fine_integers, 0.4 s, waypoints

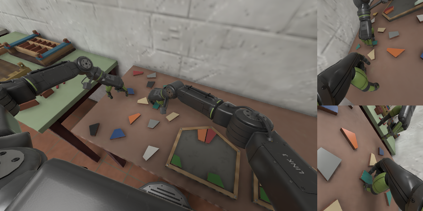R 537 182 16, 25 -2 -97, 9 100 1, 18, tips 15 23 124, 16 67 125, 7 44 73, -10 40 65, -22 39 59. L 482 377 80, 0 0 -100, -50 87 0, 45, tips 16 -6 125, 15 -88 125, 6 -43 74, -10 -40 66, -21 -39 59. Base. Camera 95 27 605, 58 19 -79, 31 -95 0
53707,18176,1608,1349,28890,-75,1751,1519,2276,12441,1556,6703,12528,668,4351,7328,-996,4046,6534,-2160,3913,5888,48224,37703,8018,-8127,30306,-12,4497,1559,-566,12461,1525,-8792,12535,637,-4333,7444,-1029,-4001,6589,-2096,-3864,5912,0,0,0

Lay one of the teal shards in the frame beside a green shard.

53665,18230,2831,1349,28892,-72,178,1596,3819,12050,1678,5300,12130,670,4352,6896,-994,4050,6068,-2022,3971,5518,48371,37404,8059,-8127,30306,-12,4576,1550,-502,12457,1530,-8823,12533,638,-4335,7491,-1061,-3993,6604,-2051,-3863,5924,14,-4,-2
